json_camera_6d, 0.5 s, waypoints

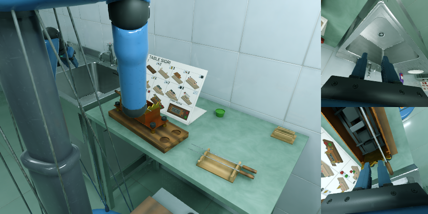R -171 -102 1192, -9 76 64, -88 25 -41, 19. L -473 -228 1223, 7 41 91, -99 -6 11, 36. Base. Camera 704, 0 -86 -51
{"right": {"position": [-0.171, -0.102, 1.192], "rotation": [0.476, 0.596, -0.646, -0.875, 0.250, -0.414], "gripper": 0.019}, "left": {"position": [-0.473, -0.228, 1.223], "rotation": [-0.103, 0.911, -0.400, -0.992, -0.064, 0.109], "gripper": 0.036}, "base": [0.000, 0.000, 0.000]}

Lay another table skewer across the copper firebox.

{"right": {"position": [-0.056, -0.086, 1.153], "rotation": [-0.036, 0.682, -0.730, -0.999, -0.015, 0.036], "gripper": 0.022}, "left": {"position": [-0.473, -0.228, 1.222], "rotation": [-0.103, 0.911, -0.400, -0.992, -0.064, 0.109], "gripper": 0.036}, "base": [0.000, 0.000, 0.000]}
